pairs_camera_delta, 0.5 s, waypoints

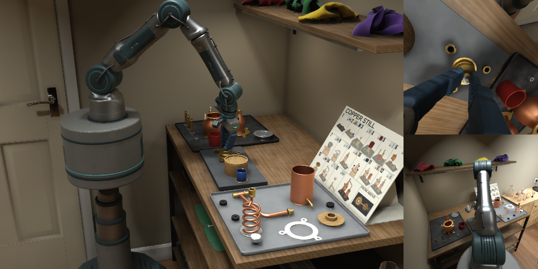R 99 45 1981, -6 84 54, -45 -51 73, 16. Base. Camera 825, -2 -93 -36

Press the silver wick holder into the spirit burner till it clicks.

position x=+0 y=+2 z=+1 rotation rx=+0.1 ry=-0.1 rz=+0.3 grip=+10 | base forward=+0 left=+0 turn_left=+0.0
